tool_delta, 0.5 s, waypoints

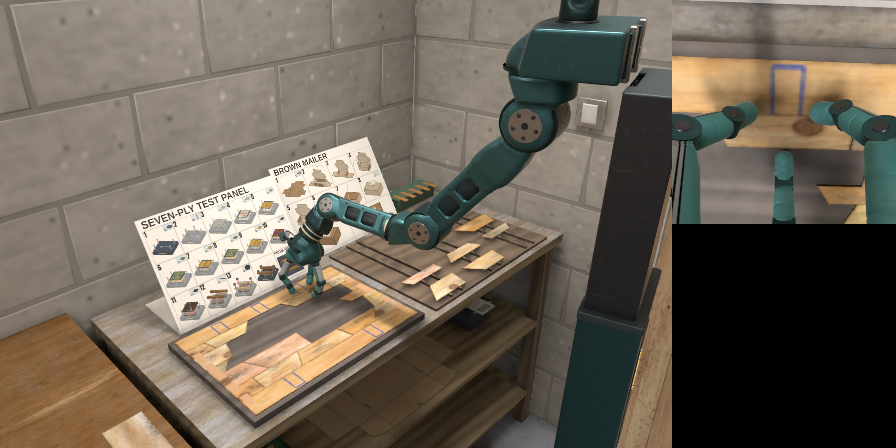R -107 825 1315, -5 100 6, 97 3 26, 52, tips 0 -35 152, 30 17 153, -30 17 152. Base. Camera 867, -1 44 90, 100 3 0

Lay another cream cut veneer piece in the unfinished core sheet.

R502500461500500500501t500500500i500500500m500500500 B500500500
